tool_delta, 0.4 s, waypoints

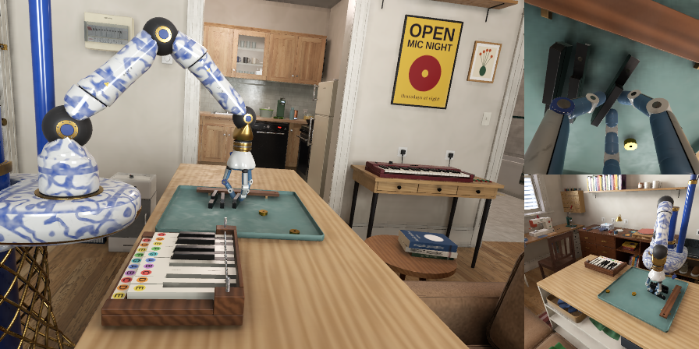R -49 315 1080, 0 100 0, 99 0 -13, 20, tips 0 -18 147, 15 9 147, -16 10 146. Base. Camera 1209, 2 22 98, 100 -8 0

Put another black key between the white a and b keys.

R500500500500500500495t500499500i499499499m507496500 B500500500
